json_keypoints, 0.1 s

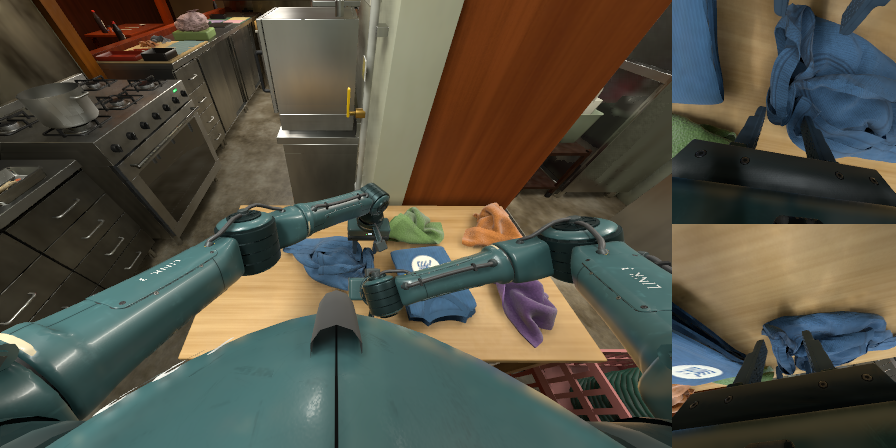R 386 -84 848, 52 0 -85, 0 100 0, 50. L 503 -87 847, 0 0 -100, 0 100 0, 50. Base. Head 0 49. Camera 108 0 1416, 66 0 -75, 0 -100 0
{"right": {"points": [323.8, -84.6, 950.2, 386.2, -119.3, 847.6, 386.2, -49.5, 847.7]}, "left": {"points": [502.6, -87.5, 966.8, 503.0, -52.4, 846.8, 502.9, -122.1, 846.7]}, "base": [0.0, 0.0, 0.000], "head": [0.001, 0.851]}

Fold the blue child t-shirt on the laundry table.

{"right": {"points": [316.7, -82.3, 973.1, 379.2, -117.3, 870.7, 379.3, -47.5, 870.7]}, "left": {"points": [502.6, -85.4, 991.8, 503.0, -50.4, 871.8, 502.9, -120.1, 871.7]}, "head": [0.002, 0.851]}
